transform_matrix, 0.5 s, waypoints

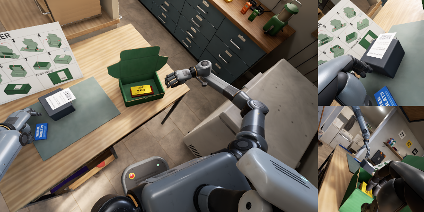R 545 -217 899, 3 54 -84, 5 84 54, 26, tips 17 25 123, 25 68 124, 6 68 125, -14 68 121. L 503 476 908, 0 0 -100, -97 22 0, 96, tips 17 10 123, 29 -103 125, 6 -104 125, -18 -103 121. Base. Camera 172 162 1645, 32 -32 -89, -35 -91 20
right matrix: -0.998 0.046 0.032 0.545 0.056 0.841 0.539 -0.217 -0.002 0.540 -0.842 0.899; gripper: 0.026; thumb: 0.017 0.025 0.123; index: 0.025 0.068 0.124; middle: 0.006 0.068 0.125; ring: -0.014 0.068 0.121
left matrix: -0.224 -0.975 0.000 0.503 -0.975 0.224 -0.002 0.476 0.002 -0.001 -1.000 0.908; gripper: 0.096; thumb: 0.017 0.010 0.123; index: 0.029 -0.103 0.125; middle: 0.006 -0.104 0.125; ring: -0.018 -0.103 0.121
base: 0.000 0.000 0.000

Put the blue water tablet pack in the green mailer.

right matrix: -0.998 0.046 0.032 0.545 0.056 0.841 0.538 -0.217 -0.002 0.539 -0.842 0.899; ring: -0.015 0.069 0.121
left matrix: -0.188 -0.982 -0.003 0.505 -0.982 0.188 -0.003 0.479 0.003 0.002 -1.000 0.822; index: 0.028 -0.103 0.125
